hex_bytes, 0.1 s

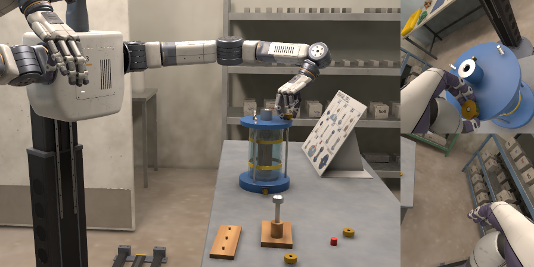R -284 126 1060, 0 100 0, 77 0 -63, 96, tips 15 -12 123, 21 106 124, 4 106 125, -13 107 122, -28 104 102. L 296 324 1664, 1 100 -1, 94 -1 34, 25, tips 15 -25 124, 25 -64 125, 6 -65 125, -10 -43 56, -22 -41 51. Base. Camera 577, 0 23 97, 100 0 0

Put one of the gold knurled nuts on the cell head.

8008008008008008000008008008008008008008008008008008008008008008008058048047F28065C4AC9800800800800800800800800800800800800800800800800800800
